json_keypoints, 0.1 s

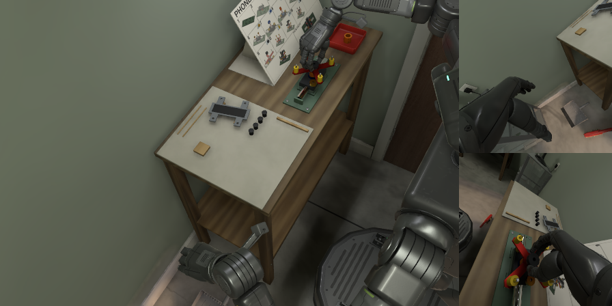R 531 -318 921, 1 4 -100, 31 95 4, 26, tips 15 25 125, 24 67 125, 7 67 126, -10 40 66, -21 40 59. L 396 428 987, 0 0 -100, -100 0 0, 96, tips 15 12 123, 21 -106 124, 4 -106 125, -13 -107 122, -28 -104 102. Base. Camera 114 592 1926, 38 -40 -84, -82 -57 -10
{"right": {"points": [529.8, -323.1, 1040.7, 524.3, -340.3, 919.9, 538.4, -296.3, 921.8], "thumb": [14.6, 25.5, 124.7], "index": [24.1, 66.6, 125.4], "middle": [6.7, 66.8, 126.2], "ring": [-9.8, 40.0, 65.8], "little": [-21.2, 39.6, 59.3]}, "left": {"points": [396.0, 428.6, 1107.1, 337.8, 428.4, 987.2, 453.8, 428.4, 987.0], "thumb": [15.0, 12.0, 123.1], "index": [21.1, -105.6, 124.2], "middle": [4.0, -106.2, 125.3], "ring": [-12.6, -106.9, 121.5], "little": [-28.2, -104.4, 102.2]}, "base": [0.0, 0.0, 0.000]}

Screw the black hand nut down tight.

{"right": {"points": [529.2, -322.6, 1040.3, 523.5, -331.7, 919.7, 540.0, -305.0, 921.0], "thumb": [15.1, 26.6, 123.7], "index": [23.6, 64.7, 124.9], "middle": [6.2, 64.9, 125.1], "ring": [-9.9, 39.9, 65.7], "little": [-20.9, 39.6, 59.3]}, "left": {"points": [396.0, 428.6, 1107.1, 337.8, 428.5, 987.2, 453.8, 428.5, 987.0]}, "base": [0.0, -0.1, 0.000]}
